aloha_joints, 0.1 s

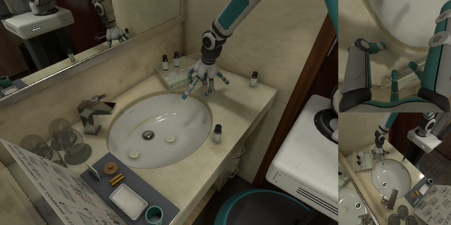R joints 13 31 114 -5 23 15, 574 -130 835, 19 -8 -98, 90 -39 21, 76, tips 0 -46 147, 113 -37 129, 27 38 147, -27 37 147, -113 -36 129. Torso joints 643. Base. Camera 149 565 1416, 50 -54 -68, -76 -65 -4
[0.232, 0.543, 1.994, -0.095, 0.398, 0.264, 0.48, 0.000, -0.046, 0.147, 0.113, -0.037, 0.129, 0.027, 0.038, 0.147, -0.027, 0.037, 0.147, -0.113, -0.036, 0.129, 0.643, 0.000, 0.000, 0.000]

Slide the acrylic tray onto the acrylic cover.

[0.228, 0.518, 2.027, -0.100, 0.391, 0.275, 0.48, 0.000, -0.046, 0.147, 0.113, -0.037, 0.129, 0.025, 0.039, 0.147, -0.027, 0.038, 0.147, -0.112, -0.036, 0.130, 0.643, 0.000, 0.000, 0.000]
